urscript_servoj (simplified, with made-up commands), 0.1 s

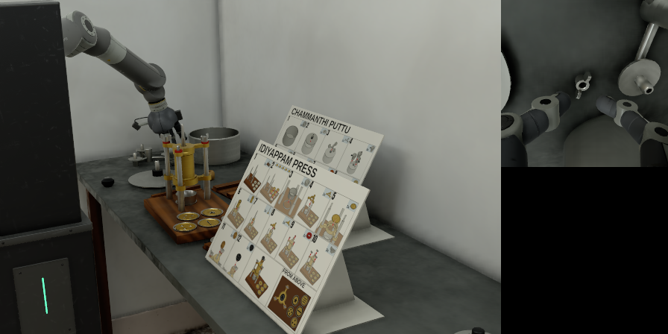R joints 33 80 -25 47 7 52 -37, 608 -572 816, 4 -26 -96, 90 -41 15, 29, tips 0 -28 175, 30 120 161, 0 24 177, -30 120 161. Torso joints 844. Base. Camera -1524 175 1437, 86 -42 -29, -44 -90 -3
servoj([0.5749, 1.3946, -0.4428, 0.8184, 0.1167, 0.9048, -0.6438])
rq_move(207)
set_thumb([0.000, -0.028, 0.175])
set_index([0.030, 0.120, 0.161])
set_middle([0.000, 0.024, 0.177])
set_ring([-0.030, 0.120, 0.161])
set_torso([0.844])
set_base([0.000, 0.000, 0.0000])

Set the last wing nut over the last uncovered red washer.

servoj([0.5772, 1.4073, -0.4398, 0.8116, 0.1207, 0.8929, -0.6384])
rq_move(213)
set_thumb([0.000, -0.026, 0.174])
set_index([0.030, 0.124, 0.157])
set_middle([0.000, 0.020, 0.176])
set_ring([-0.030, 0.124, 0.158])
